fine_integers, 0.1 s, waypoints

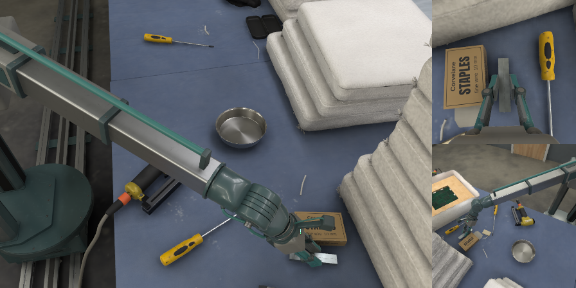R 843 -656 22, 58 -20 -79, -32 -95 0, 21. Camera 548 -975 834, 14 64 -75, 98 -21 0
84296,-65632,2152,28350,-4588,9782,2101

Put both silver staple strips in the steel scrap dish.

84297,-65631,3049,28332,-4552,9800,18
